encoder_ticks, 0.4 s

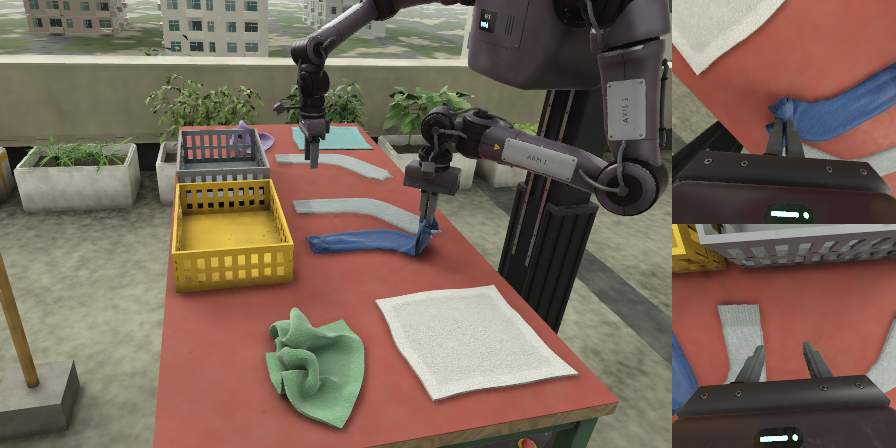R joints 59 66 -87 96 -66 -14 116, 414 -350 901, 0 1 -100, 0 -100 -1, 54. L joints -11 20 -55 119 21 -97 87, 240 26 898, -1 0 -100, 77 -64 -1, 4. Torso joints 872. Base. Camera 721 918 1391, -26 -85 -47, -96 27 5
2723,2799,1058,3138,1301,1887,3369,54,1922,2277,1421,3401,2285,949,3038,4,872,0,0,2048

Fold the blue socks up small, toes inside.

2723,2799,1058,3139,1301,1886,3370,54,1962,2237,1424,3375,2294,922,3065,0,872,0,0,2048
